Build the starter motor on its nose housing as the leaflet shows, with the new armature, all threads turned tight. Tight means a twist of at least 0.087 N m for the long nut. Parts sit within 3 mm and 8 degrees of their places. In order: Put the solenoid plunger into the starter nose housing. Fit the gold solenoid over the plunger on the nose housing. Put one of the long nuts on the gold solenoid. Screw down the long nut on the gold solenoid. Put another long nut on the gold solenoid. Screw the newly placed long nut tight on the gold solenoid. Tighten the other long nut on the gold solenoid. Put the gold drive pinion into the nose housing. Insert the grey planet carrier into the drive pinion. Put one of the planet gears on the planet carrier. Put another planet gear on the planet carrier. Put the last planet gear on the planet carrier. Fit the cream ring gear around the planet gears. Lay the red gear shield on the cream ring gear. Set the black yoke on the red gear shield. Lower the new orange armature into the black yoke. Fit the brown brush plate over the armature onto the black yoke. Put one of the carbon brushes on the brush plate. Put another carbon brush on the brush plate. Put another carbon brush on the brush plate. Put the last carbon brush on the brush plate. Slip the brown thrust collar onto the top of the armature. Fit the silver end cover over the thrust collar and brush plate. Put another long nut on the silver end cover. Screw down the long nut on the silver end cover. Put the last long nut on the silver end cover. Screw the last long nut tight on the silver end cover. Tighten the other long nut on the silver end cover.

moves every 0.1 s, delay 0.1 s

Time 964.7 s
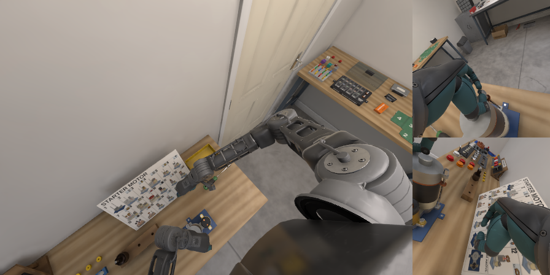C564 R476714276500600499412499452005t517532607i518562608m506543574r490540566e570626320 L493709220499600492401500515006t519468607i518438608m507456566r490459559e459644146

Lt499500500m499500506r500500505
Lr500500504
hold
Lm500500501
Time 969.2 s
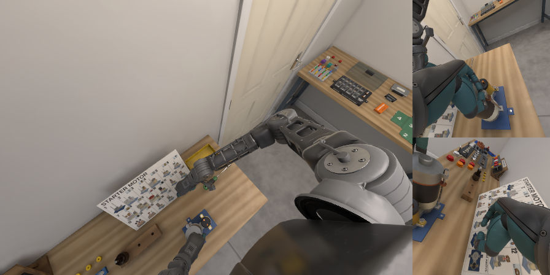C564 R475714276500600499412499452005t517532607i518562608m506543574r490540566e570626320 L492709220507600496449500414000t518463606i519443609m506456568r490460560e484633119

Lm500500497r500499497
hold
Lm500500497r500499498
L501501500
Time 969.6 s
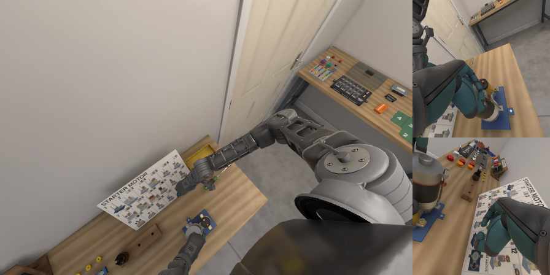C564 R475714276500600499412499452005t517532607i518562608m506543574r490540566e570626320 L492709220507600496449500414000t518463606i519443609m506456564r490458556e484633119

hold
Lm500499499r500499499
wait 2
L501501500500507500500
L501501500500514500500
L501501501499518500500
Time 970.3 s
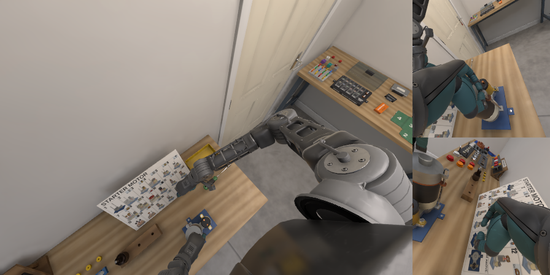C564 R475714276500600499412499452005t517532607i518562608m506543574r490540566e570626320 L492709220506600496444500417000t518463606i519443609m506455563r490457555e481634120

L502501501499518500500
L502501500500518500500
L502501500500517500500
L502501500500511500500
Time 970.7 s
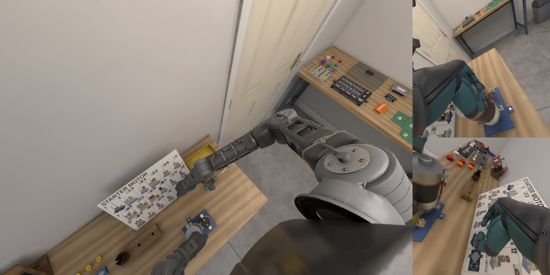C564 R475714276500600499412499452005t517532607i518562608m506543574r490540566e570626320 L492709220505600494425500434000t519464606i518443609m506455563r490457555e473637125

hold
hold
hold
hold
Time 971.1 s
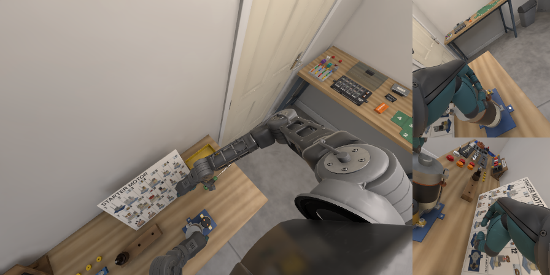C564 R475714276500600499412499452005t517532607i518562608m506543574r490540566e570626320 L492709220505600494421500439000t519464606i519443609m506455563r490457555e472637125

L502501500499507500500
L502501500500513500500
L502501500500515500500
L502501500500515500500
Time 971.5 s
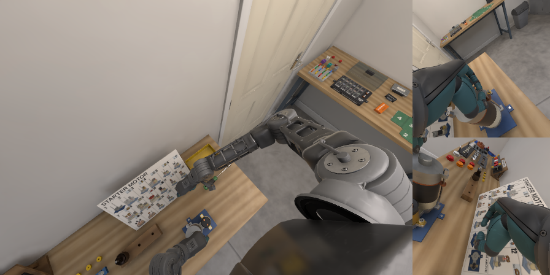C564 R475714276500600499412499452005t517532607i518562608m506543574r490540566e570626320 L492709220504600494415500448000t519464606i518443609m506455563r490457555e469639128

L502501500499516500500
L502501500499515500500
L502501500500509500500
hold
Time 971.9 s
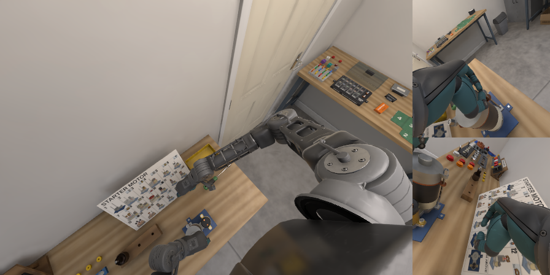C564 R475714276500600499412499452005t517532607i518562608m506543574r490540566e570626320 L492709220502600492406500466000t519464606i518443609m506455563r490457555e465640133

L501501500500501499500
Lt501478485i506523481
hold
hold
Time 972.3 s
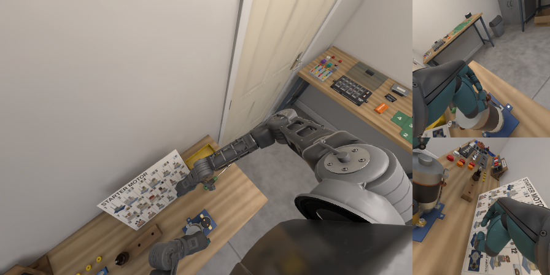C564 R475714276500600499412499452005t517532607i518562608m506543574r490540566e570626320 L493709220503600493405501468000t519464606i518443609m506455563r490457555e465640133

L502501500500506501500
L502501500500512501500
L502501500500516500500
L502501500500516499500
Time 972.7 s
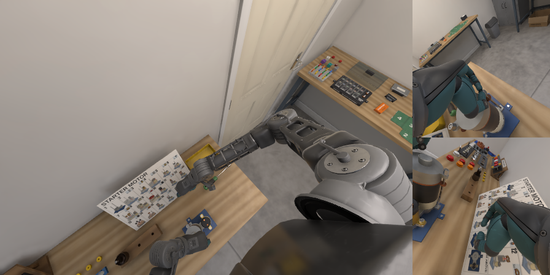C564 R475714276500600499412499452005t517532607i518562608m506543574r490540566e570626320 L493709220502600493403500478000t519464606i518443609m506455563r490457555e463641137

L502501500500516500500
L502501500499514500500
L501501500499510500500
hold
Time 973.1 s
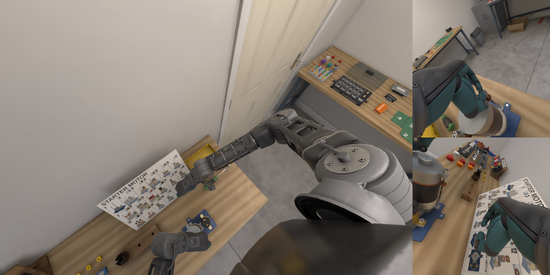C564 R475714276500600499412499452005t517532607i518562608m506543574r490540566e570626320 L493709220501600492400501498000t519464606i518443609m506455563r490457555e460643142

L501501499
hold
Lt500483489i504519486
Lt500494497i502507496
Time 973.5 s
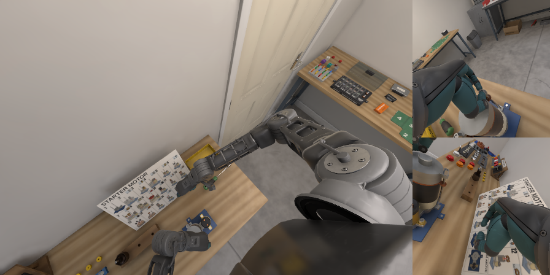C564 R475714276500600499412499452005t517532607i518562608m506543574r490540566e570626320 L493709220501600492400501500000t519464606i518443609m506455563r490457555e460643142

Lt500501500i500499500
Lt500503500i499497500
Lt500505500i499495500
hold
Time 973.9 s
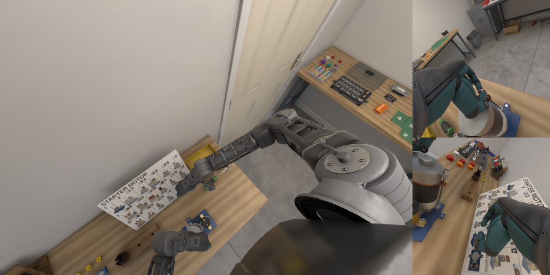C564 R475714276500600499412499452005t517532607i518562608m506543574r490540566e570626320 L493709220501600492400501500003t520466606i518441609m506455563r490457555e460643142

Lt500501500i500497500m500500501r500501501
Lt499499500m500501506r500501505
Lm500502507r500501505
Lt499500500i500500499m500501507r500501505
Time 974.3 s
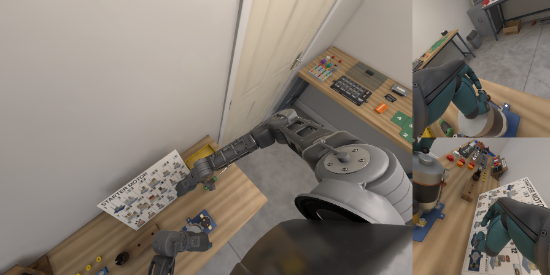C564 R476714276500600499412499452005t517532607i518562608m506543574r490540566e570626320 L493710220501600492400501500006t519468606i518438609m506456566r490458558e460643142

Lt499500500m500500506r500501505
Lt499500500r500501505
hold
L500500500500498500500
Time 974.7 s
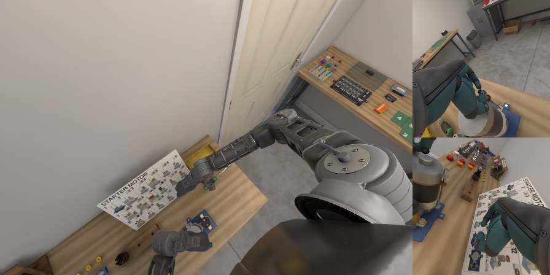C564 R476714276500600499412499452005t517532607i518562608m506543574r490540566e570626320 L493710220501600492400501500005t518468606i518438608m506457573r490459565e460643142

L500500500500492500500
L500500500500486500500
L499500500500483500500
L499500500501482500500
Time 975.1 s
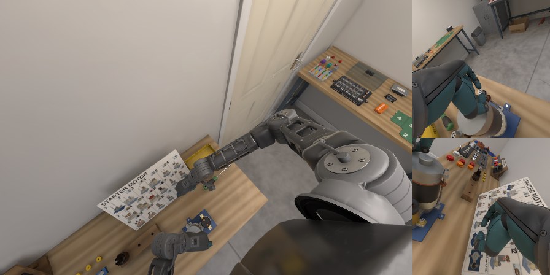C564 R476714276500600499412499452005t517532607i518562608m506543574r490540566e570626320 L493710220502600492401500487005t518468606i518438608m506457574r490459566e462642138

L499500500501481500500
L500500500500481500500
L499500500500482500500
L500500499500482500500
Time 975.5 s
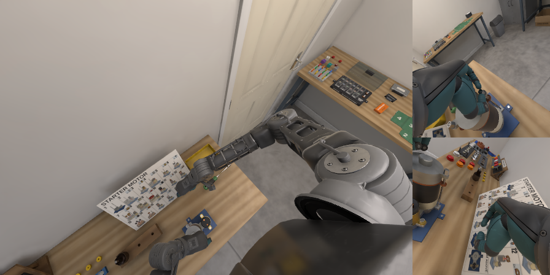C564 R476714276500600499412499452005t517532607i518562608m506543574r490540566e570626320 L493709220504600493408500461005t518468606i518438608m506457574r490459566e466640131

L500500499500482500500
L499500500500482501500
L499500500500482501500
L500500500500482500500
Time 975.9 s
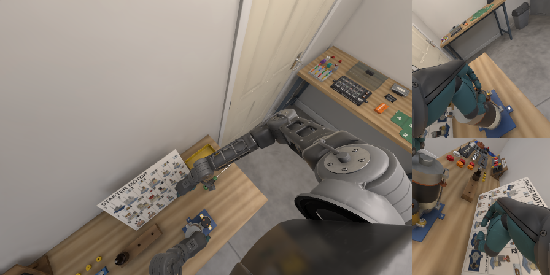C564 R475714276500600499412499452005t517532607i518562608m506543574r490540566e570626320 L492709220505600494421500438005t518468606i518438608m506457574r490459566e473637125

L500500500500481500500
L500500500501481500500
L500500499501482500500
L500500499500482500500
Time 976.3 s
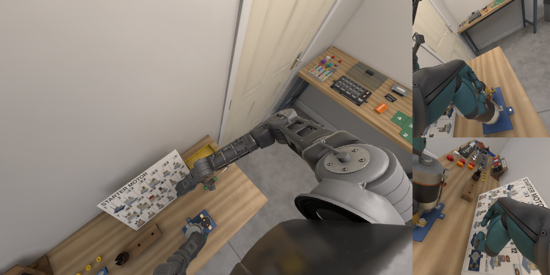C564 R476714276500600499412499452005t517532607i518562608m506543574r490540566e570626320 L493710220507600495441500419005t518468606i518438608m506457574r490459566e481634120

L499500500500482501500
L500500500500482501500e527493493
L500500500500482500500
L500500500500483500500
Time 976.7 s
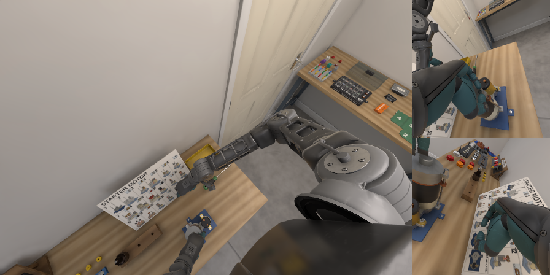C564 R476714276500600499412499452005t517532607i518562608m506543574r490540566e570626320 L493710220507600497464500407005t518468606i518438608m506457574r490459566e493631117

L500500499500489500500
L500500499
hold
hold
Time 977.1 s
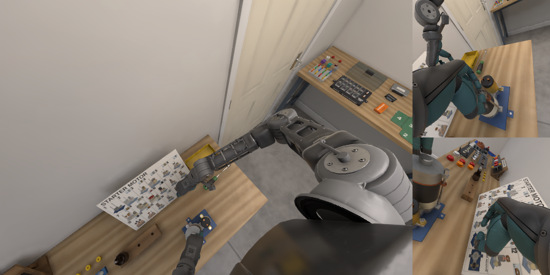C564 R475714276500600499412499452005t517532607i518562608m506543574r490540566e570625320 L492709220508600498477500403005t518468606i518438608m506457574r490459566e498629116

hold
Lt499495500i500505500
L500500500500500501500
Lt500496500i500505500
Lt501503500i501505500
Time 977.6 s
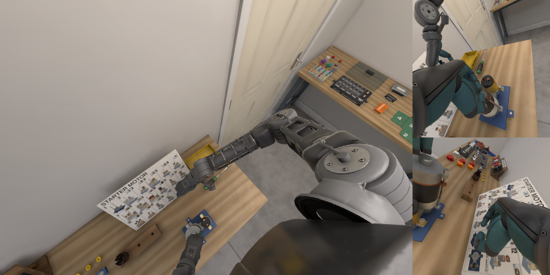C564 R475714276500600499412499452005t517532607i518562608m506543574r490540566e570625320 L493709219507600498476499403001t517465607i518442608m506457574r490459566e499629116

Lt500503500i500501500
Lt501492495i502508495m500500499r500500499
Lt502482490i503515489m500500497r500500497
Lt503477485i504520484
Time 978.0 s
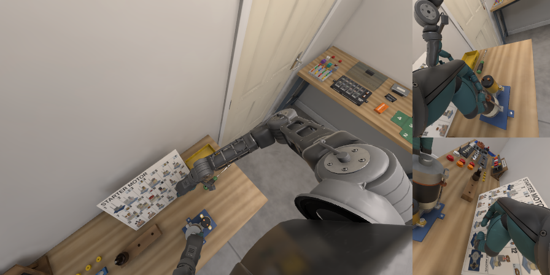C564 R475714276500600499412499452005t517532607i518562608m506543574r490540566e570625320 L492709220507600498476500403000t518465606i519444608m506457572r490459564e499629116

Li504521484m500500497r500500497
Lt503477485i504522483m500500497r500500497
Lm500500497
L500500500m500500497r500500497
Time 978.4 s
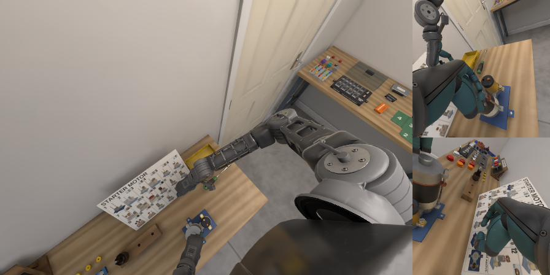C564 R475714276500600499412499452005t517532607i518562608m506543574r490540566e570626320 L492709220507600498476500403000t518464606i519444608m506457568r490459560e498629116

hold
L500500500499501500500i505523482m500500497r500499497
L500500500499508500500
L500500500500516500500
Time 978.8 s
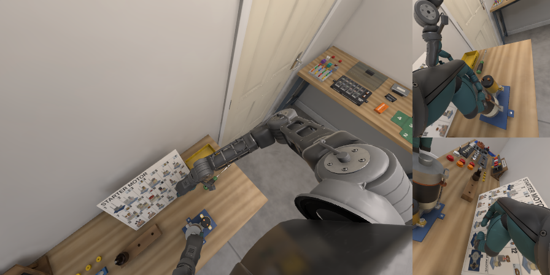C564 R476714276500600499412499452005t517532607i518562608m506543574r490540566e570625320 L493709220507600497472499404000t518464606i519444608m506457565r490459557e496630117

L500500501500520500500m500499498r500499499e462509504
L500500501500520500500
L500500501500520500500
L500500500499518499500
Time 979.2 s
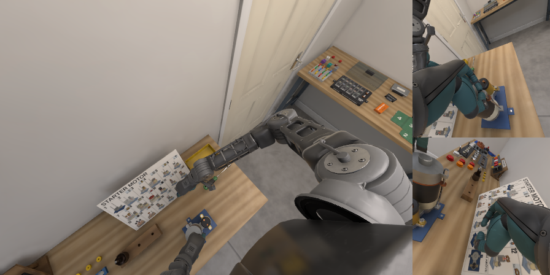C564 R476714276500600499412499452005t517532607i518562608m506543574r490540566e570626320 L492709220506600496446499416000t519464606i518444608m506456563r490458556e482633119

L500500500499512499500
L500500500500505500500
hold
hold
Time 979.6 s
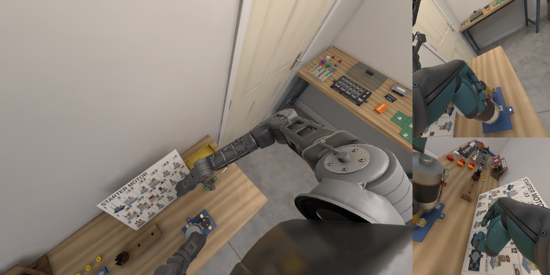C564 R476714276500600499412499452005t517532607i518562608m506543574r490540566e570626320 L492709220506600495438499422000t519464606i518444609m506456563r490458556e478635121

hold
L500500500500506500500
L500500500500512500500
L500500500500515500500
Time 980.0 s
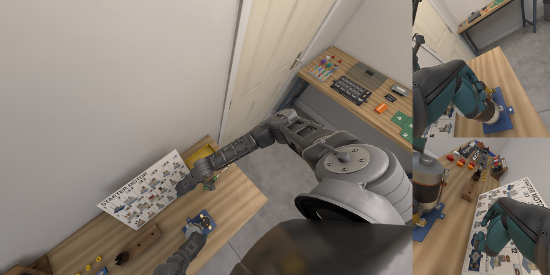C564 R475714276500600499412499452005t517532607i518562608m506543574r490540566e570626320 L492709220505600495432500427000t519464607i518444609m506456563r490458556e476636122

L500500500500516500500
L500500500500516500500
L500500500500515500500
L500500500499509500500
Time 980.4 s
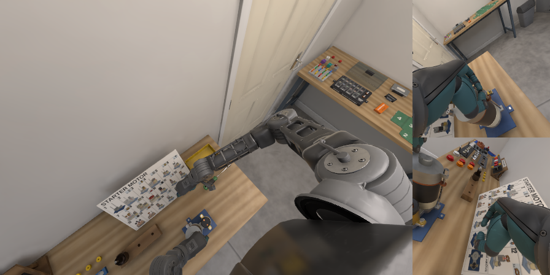C564 R476714276500600499412499452005t517532607i518562608m506543574r490540566e570626320 L492709220504600494417500444000t519464607i518444609m506456563r490458556e470638126

hold
L500500500500501500500
hold
hold
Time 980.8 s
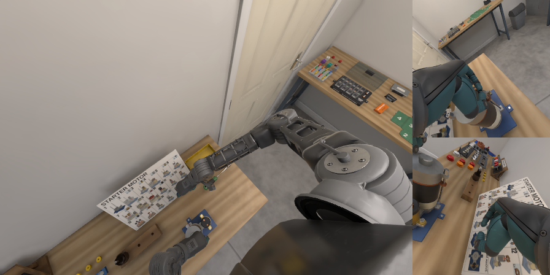C564 R476714276500600499412499452005t517532607i518562608m506543574r490540566e570626320 L493709220504600493416500446000t519464607i518444609m506456563r490458556e469638127

L500500500500506500500
L500501500500512500500
L500501500500515500500
L500501499500514500500
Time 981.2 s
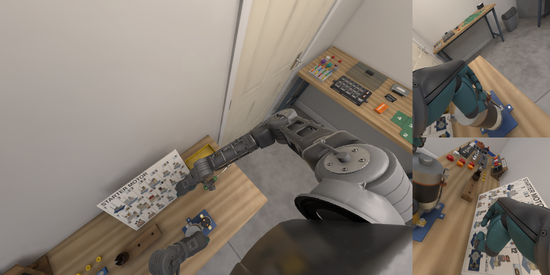C564 R476714276500600499412499452005t517532607i518562608m506543574r490540566e570626320 L493709220503600493409500458000t520464607i518444609m506456563r490458556e466639130

L500501499499509500500
hold
hold
Lt499482489i504519486m500499500r500499500
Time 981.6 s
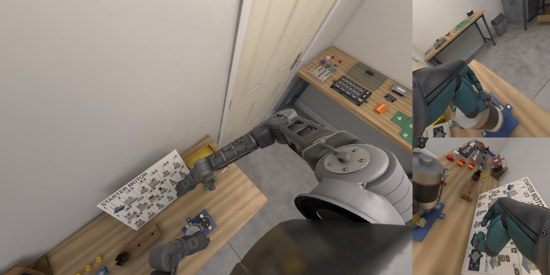C564 R476714276500600499412499452005t517532607i518562608m506543574r490540566e570626320 L493709220503600492406500465000t521465607i518444609m506455563r490457556e464640133

Lt499493497i501507496m500499500r500499500
Lt500501500i500499500m500501500r500501500
Lt500503500i499497500m500501500r500501500
Lt500506501i499495500
Lt500504500
Lt500501500i500497500m500500501r500500501
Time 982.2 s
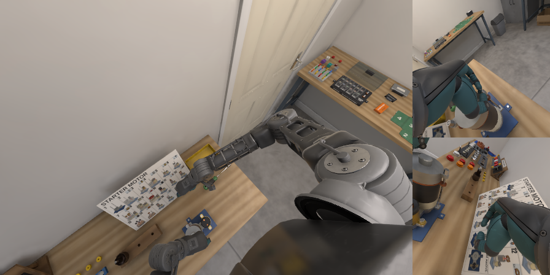C564 R475714276500600499412499452005t517532607i518562608m506543574r490540566e570626320 L492709220503600492406500465007t521469607i518439609m506456563r490458556e464640133

Lt498499499i500499499m500501506r500501505
Lr500502506
Lt498499500m500500506r500502506
Lm500500506r500501505
